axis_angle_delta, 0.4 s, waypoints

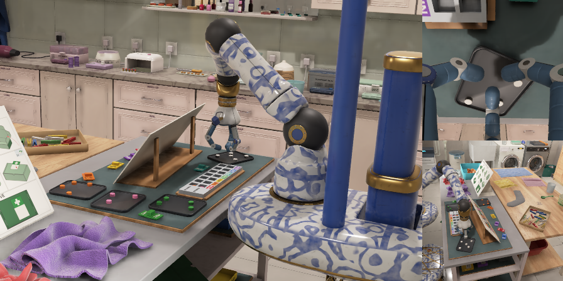R 409 -331 56, -1 2 -100, 87 -50 -2, 23, tips 0 -19 132, 17 10 132, -17 10 133. Base. Camera -312 1440 608, 39 -88 -26, -91 -41 4

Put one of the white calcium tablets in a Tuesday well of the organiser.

position: 1.4 -8.5 -0.8; rotation: -0.46 -0.57 -0.68 0.7; gripper: 2.2; thumb: 0.0 0.0 0.0; index: 0.0 0.0 0.0; middle: 0.0 0.0 0.0
base: 0.0 0.0 0.0
